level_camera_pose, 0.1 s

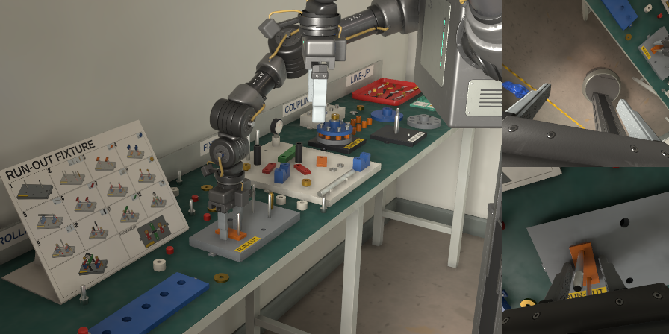R -50 766 1529, 0 100 0, 56 0 83, 44. L 110 339 1150, 0 100 0, 2 0 100, 110. Base. Camera 781, 0 37 93, 100 0 0
R488692632500600500556500583044 L528585537500600500502500600110 B500500500

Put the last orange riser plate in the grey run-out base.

R487689632
